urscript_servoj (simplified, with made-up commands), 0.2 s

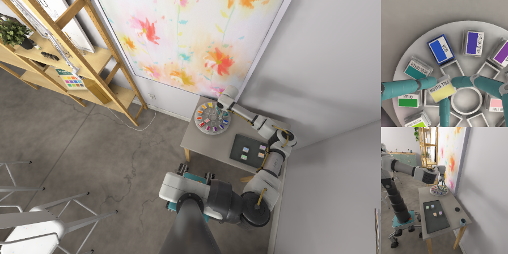R joints 72 25 -89 93 73 -84 -49, 587 -49 65, 0 0 -100, -46 89 0, 25, tips 0 -19 199, 15 9 199, -17 10 199. Torso joints 429. Base. Camera 37 11 1128, 34 12 -93, 31 -95 0
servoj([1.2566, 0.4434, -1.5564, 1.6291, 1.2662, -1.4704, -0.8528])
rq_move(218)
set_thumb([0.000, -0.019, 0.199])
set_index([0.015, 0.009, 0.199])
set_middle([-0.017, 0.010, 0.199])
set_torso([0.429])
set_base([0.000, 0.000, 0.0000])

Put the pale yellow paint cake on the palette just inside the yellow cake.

servoj([1.2738, 0.3343, -1.5693, 1.5077, 1.2829, -1.4599, -1.0548])
rq_move(240)
set_thumb([0.000, -0.010, 0.197])
set_index([0.007, 0.004, 0.196])
set_middle([-0.006, 0.002, 0.195])
set_base([0.000, 0.000, -0.0002])
